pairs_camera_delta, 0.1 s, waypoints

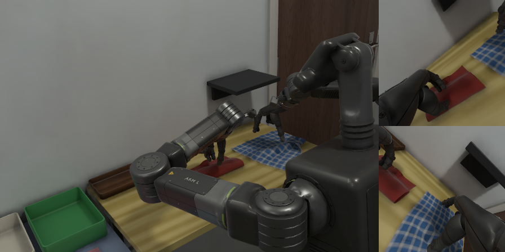R 285 27 1326, 8 91 41, -64 -27 72, 96, tips 15 -13 123, 23 106 124, 6 106 125, -10 40 66, -21 39 60. L 85 111 1229, 8 91 41, 54 31 -78, 27, tips 15 -26 125, 23 -68 126, 6 -68 125, -10 -40 66, -21 -40 59. Base. Camera 672, -8 -91 -41

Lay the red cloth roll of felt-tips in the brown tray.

R: position x=+0 y=+0 z=+0 thumb thumb_x=+0 thumb_y=+1 thumb_z=+0 index index_x=+0 index_y=+0 index_z=+0 middle middle_x=+0 middle_y=-1 middle_z=+0 ring ring_x=+0 ring_y=+0 ring_z=+0 little little_x=+0 little_y=+0 little_z=+0 | L: position x=-3 y=+11 z=+8 rotation rx=-0.1 ry=+0.1 rz=+0.0 grip=+25 thumb thumb_x=+0 thumb_y=+15 thumb_z=+0 index index_x=+0 index_y=-15 index_z=+0 middle middle_x=+0 middle_y=-15 middle_z=+0 ring ring_x=+0 ring_y=+0 ring_z=+0 little little_x=+0 little_y=+0 little_z=-1 | base forward=+0 left=-1 turn_left=+0.0
